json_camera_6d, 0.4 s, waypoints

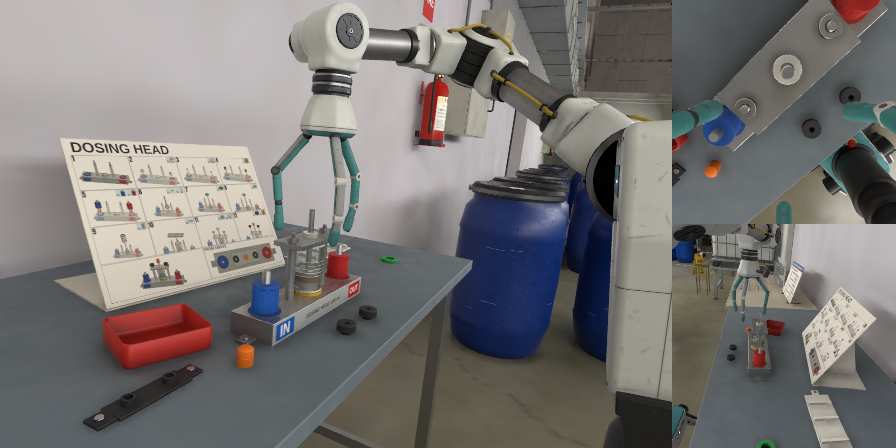R -24 7 711, -8 98 19, 98 12 -18, 117, tips 0 -67 200, 55 32 199, -56 32 200. Base. Camera 308, 9 -98 -19
{"arm": {"position": [-0.024, 0.007, 0.711], "rotation": [0.201, -0.166, 0.965, 0.976, 0.118, -0.183], "gripper": 0.117, "thumb": [0.000, -0.067, 0.200], "index": [0.055, 0.032, 0.199], "middle": [-0.056, 0.032, 0.200]}, "base": [0.000, 0.000, 0.000]}

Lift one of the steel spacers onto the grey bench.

{"arm": {"position": [-0.044, 0.008, 0.719], "rotation": [0.701, -0.077, 0.709, 0.708, 0.193, -0.679], "gripper": 0.083, "thumb": [0.000, -0.049, 0.200], "index": [0.038, 0.022, 0.199], "middle": [-0.040, 0.022, 0.200]}, "base": [0.000, 0.000, 0.000]}
